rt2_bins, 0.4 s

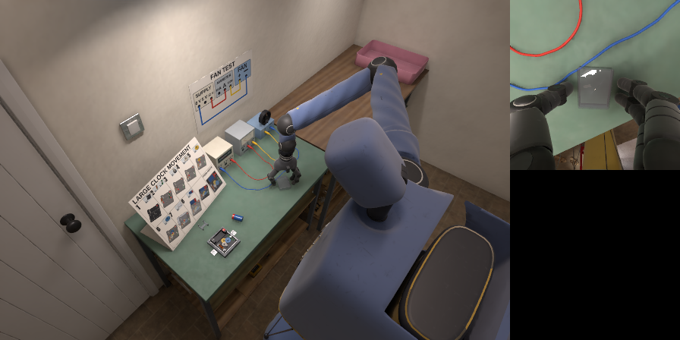R 557 -372 22, 0 0 -100, -57 -82 0, 75, tips 0 -50 177, 15 48 178, -15 48 178. Base. Camera 2 434 1233, 44 -48 -76, -74 -68 -1

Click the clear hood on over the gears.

0 128 128 128 128 128 128 147 128 132 128 128 124 128 128 124 128 128 128 128
